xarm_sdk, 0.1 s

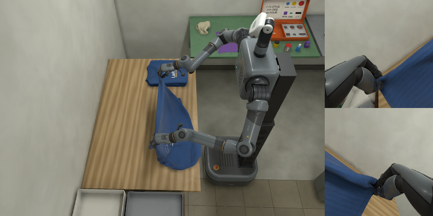R 613 -221 285, 43 2 -90, 90 2 43, 0, tips 15 39 124, 24 52 125, 6 50 126, -13 48 121. L 628 308 258, 43 1 -90, -90 -3 -43, 2, tips 14 -36 124, 24 -54 125, 6 -55 126, -13 -47 121. Base. Camera 479 1104 1758, 6 -58 -81, -100 -4 -5
right.set_servo_cartesian([613.2, -221.1, 285.2, 154.3, -0.7, 91.4])
right.set_gripper_position(0)
right.move_thumb(15.1, 38.8, 124.2)
right.move_index(23.9, 52.2, 125.2)
right.move_middle(5.6, 50.1, 125.8)
right.move_ring(-12.6, 47.5, 120.9)
left.set_servo_cartesian([627.7, 307.7, 257.8, -154.7, -0.4, -88.4])
left.set_gripper_position(22)
left.move_thumb(14.0, -35.9, 123.8)
left.move_index(24.1, -54.4, 125.3)
left.move_middle(5.6, -55.3, 126.4)
left.move_ring(-12.6, -47.4, 121.3)
base.move(0.0, 0.0, 0.0)

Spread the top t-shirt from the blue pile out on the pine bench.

right.set_servo_cartesian([601.4, -222.9, 284.0, 154.4, -0.5, 91.3])
right.set_gripper_position(5)
right.move_thumb(20.9, 70.5, 109.7)
right.move_index(22.8, 34.5, 117.2)
right.move_middle(5.6, 39.7, 120.1)
right.move_ring(-13.0, 47.4, 120.9)
left.set_servo_cartesian([615.9, 309.6, 256.6, -154.8, -0.3, -88.2])
left.set_gripper_position(0)
left.move_thumb(20.4, -66.8, 110.3)
left.move_index(23.1, -36.4, 117.3)
left.move_middle(5.6, -42.8, 120.0)
left.move_ring(-12.1, -47.4, 121.3)
base.move(10.7, 0.0, 0.0)
